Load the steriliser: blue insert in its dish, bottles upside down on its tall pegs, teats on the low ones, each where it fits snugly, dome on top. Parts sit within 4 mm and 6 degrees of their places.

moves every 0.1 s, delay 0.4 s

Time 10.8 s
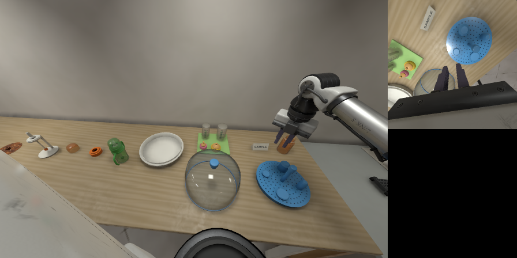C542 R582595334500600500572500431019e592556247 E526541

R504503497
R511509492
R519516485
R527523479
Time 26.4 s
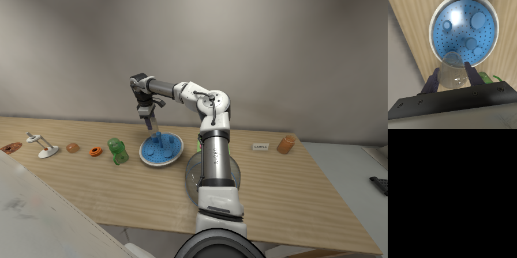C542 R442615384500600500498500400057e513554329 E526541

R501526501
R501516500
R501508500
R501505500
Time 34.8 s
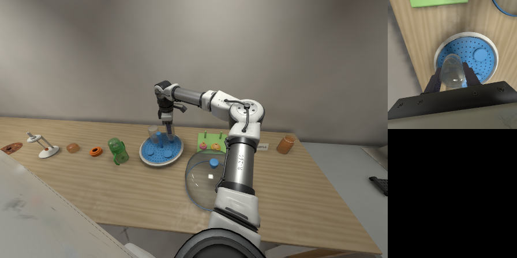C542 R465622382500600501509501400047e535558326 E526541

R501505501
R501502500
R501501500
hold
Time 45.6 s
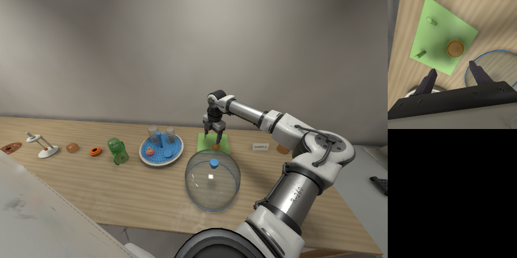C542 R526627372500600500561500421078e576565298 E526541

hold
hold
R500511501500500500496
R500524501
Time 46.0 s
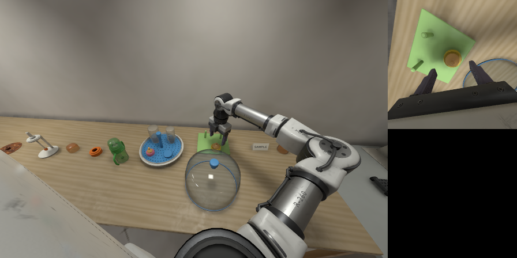C542 R530629372500600500560500420078e577566297 E526541

R500533501
R500535501
R500529500
R500520500
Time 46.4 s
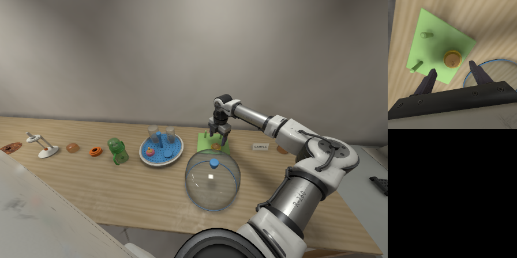C542 R530633373500600500560500420074e577569297 E526541

R500510500
hold
hold
hold
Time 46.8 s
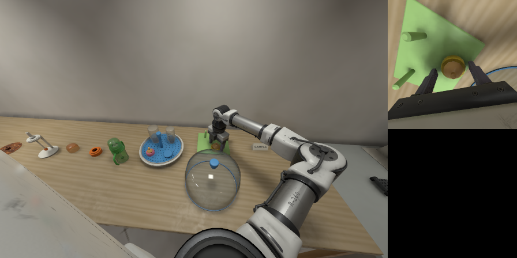C542 R530645373500600500560500420074e577574298 E526541

R501500500500500500479
hold
hold
hold
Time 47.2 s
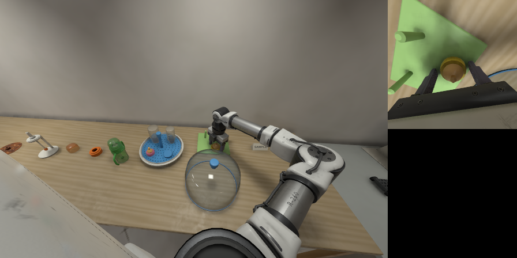C542 R530646373500600500560500420074e577575298 E526541

hold
hold
R499495500
R499486500
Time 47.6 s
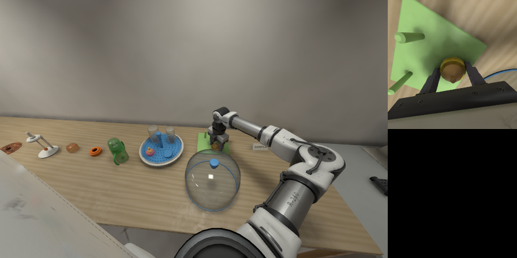C542 R530646373500600500560500420057e577575298 E526541

R496480499500497500500
R491482497500492500500
R483486496500487500500
R476490495500483500500
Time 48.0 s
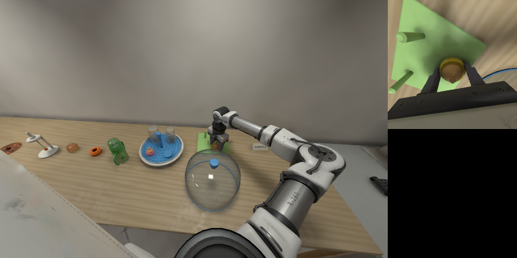C542 R529644373500600500560500420057e577574298 E526541

R473492494500481500500
R472494494500481500500
R471495494500481500500
R471496493500481500500
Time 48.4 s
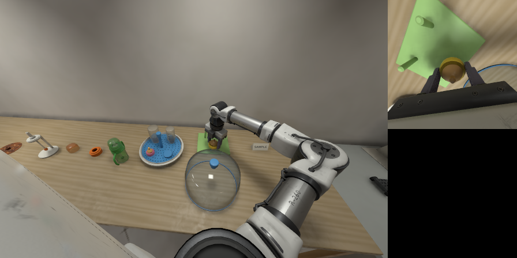C542 R523637371500600500573500432057e576571299 E526541

R471497493500480500500
R471498493500480500500
R471498494499481500500
R471498494500481500500
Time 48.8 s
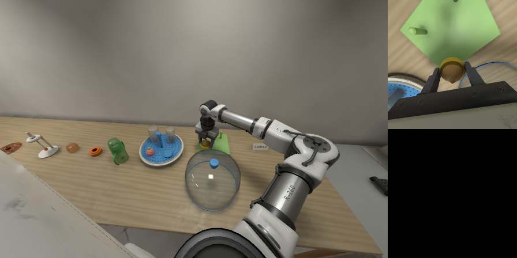C542 R511635369500600500589500455057e572570303 E526541

R471498493500481500500
R471499493500481500500
R471499494500481500500
R471499493500481500500
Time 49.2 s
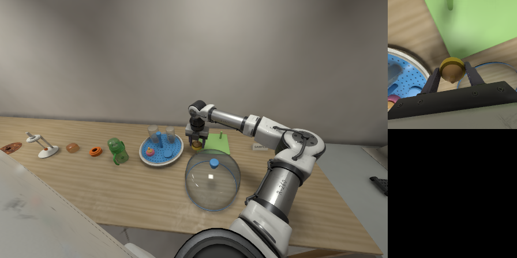C542 R499634366500600500598500482057e568569308 E526541

R471498493500481501500
R471498493500481501500
R471498493500481500500
R471498493500481500500
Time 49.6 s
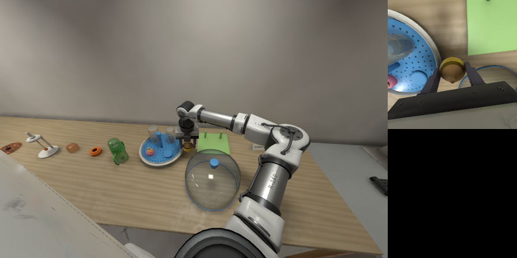C542 R487634363500600500600500510057e562570313 E526541

R471498493500481500500
R472499494500481500500
R475499495500483500500
R481499496500488500500
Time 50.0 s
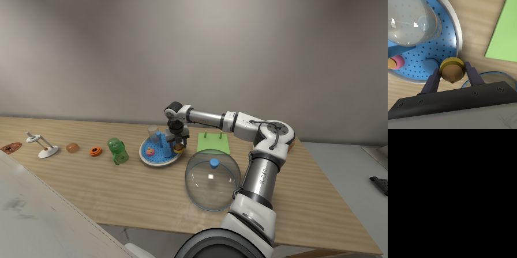C542 R475633360500600500593500537057e555570318 E526541

R488499497500493500500
R495499499500497500500
hold
hold
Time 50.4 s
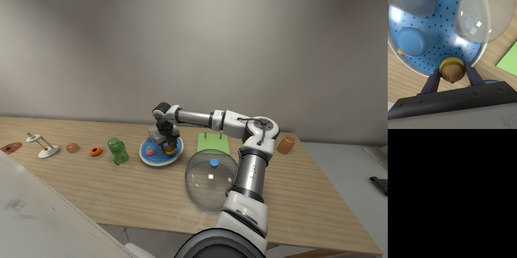C542 R465632358500600500582500558057e547570323 E526541

hold
R500508500
R500516500
R499518500
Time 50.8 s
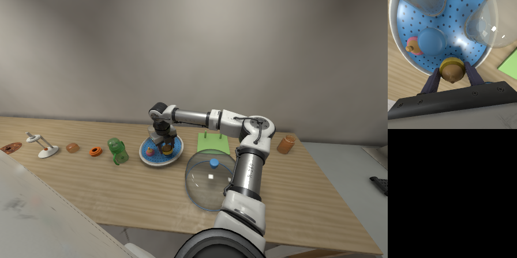C542 R463632357500600500580500560057e546570323 E526541

R500515500
R500512500
R500510500
R500506500
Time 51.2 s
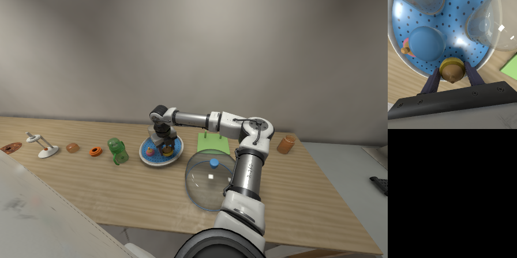C542 R463637357500600500580500560057e546572324 E526541

R500502500
hold
hold
R500500500500500500521
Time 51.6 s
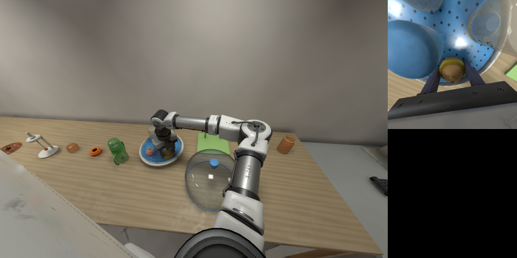C542 R463641358500600500580500560057e546575324 E526541

hold
R500499500
hold
R500498500
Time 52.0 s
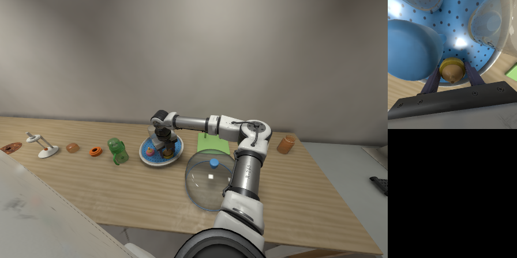C542 R463641358500600500580500560057e546574324 E526541

R500496500
R500488500
R500478500
R502465499500502500500
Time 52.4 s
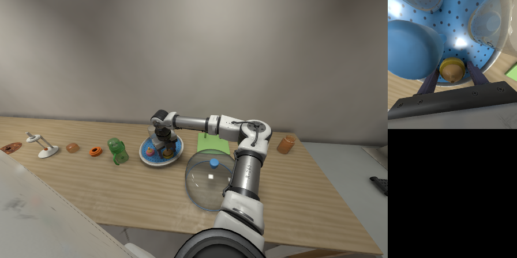C542 R463641357500600500580500560078e546574324 E526541

R505456497500504500500
R514455491500506500500
R523459484500506500500
R531464479500506500500
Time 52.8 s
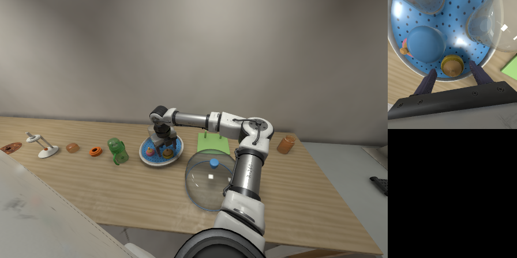C542 R464632357500600500581500559078e547570323 E526541

R535469477499506500500
R538472475499506500500
R539475474500506500500
R540479473500506500500
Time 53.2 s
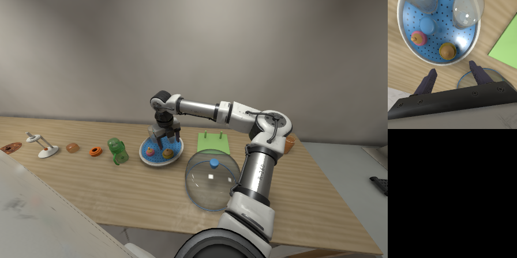C542 R472615351500600501585500552078e555561316 E526541

R542484473499505500500
R543491472499505500500
R544497471499506500500
R543500471499506500500
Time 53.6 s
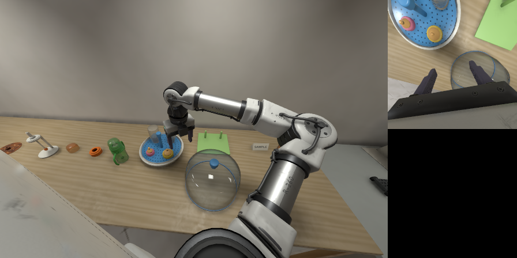C542 R488604341500600501590500545078e569556303 E526541

R541500474500505500500
R533500479500504500500
R523500485499503500500
R511500492
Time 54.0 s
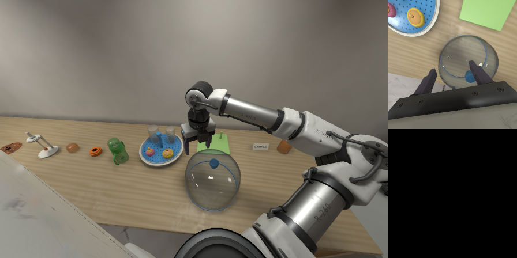C542 R506602329500600500593500537078e583558284 E526541

hold
hold
hold
R503509500500500499473
